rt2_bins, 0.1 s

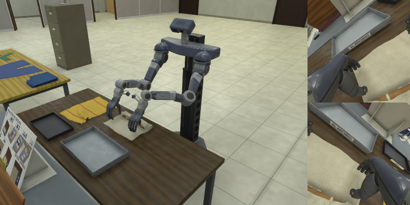R 682 -116 59, -10 5 -99, 99 1 -10, 61, tips 15 9 124, 21 85 126, 4 84 125, -13 85 122, -27 87 109. L 681 101 59, -11 -5 -99, -99 -2 11, 60, tips 15 -9 124, 21 -84 125, 4 -85 125, -13 -84 122, -27 -87 109. Base. Camera 1560 1158 990, -62 -62 -48, -70 71 -1

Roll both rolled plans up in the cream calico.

0 135 128 129 128 123 128 94 128 128 128 128 128 128 128 128 128 128 128 128 128 128 128 136 128 129 129 121 128 95 128 128 128 128 128 128 128 128 128 128 128 128 128 128 128 128 128 128
